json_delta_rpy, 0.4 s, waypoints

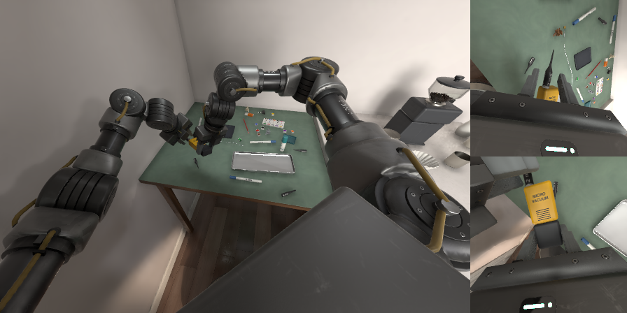R 561 -180 1059, 26 28 -93, 17 -96 -24, 45. L 661 -141 1064, 40 -32 -86, 20 -88 43, 38. Camera 118 -43 1496, 58 -36 -73, -53 -85 0

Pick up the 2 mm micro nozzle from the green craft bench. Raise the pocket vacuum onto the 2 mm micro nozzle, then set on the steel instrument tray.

{"right": {"position": {"x": -0.2, "y": 0.1, "z": 0.5}, "rotation": {"roll": 0.0, "pitch": -0.1, "yaw": 0.0}, "grip": 0.32}, "left": {"position": {"x": -8.9, "y": 18.6, "z": 28.9}, "rotation": {"roll": -0.2, "pitch": -0.2, "yaw": 0.1}}}
